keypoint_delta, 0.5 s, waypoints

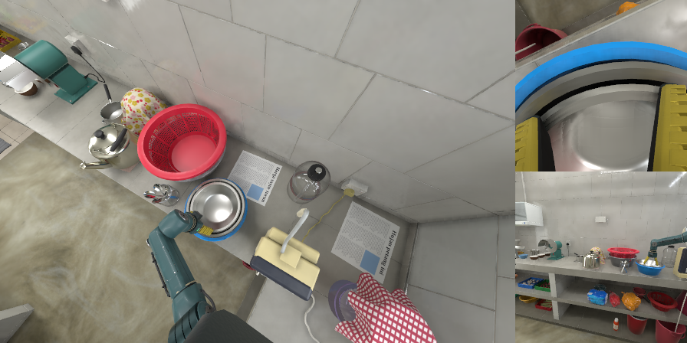R -259 818 65, 5 100 8, -79 -1 61, 92. Base. Camera 939, 0 93 36, 100 0 0

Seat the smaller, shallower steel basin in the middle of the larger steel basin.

R485449481510497518517499512 B500500500
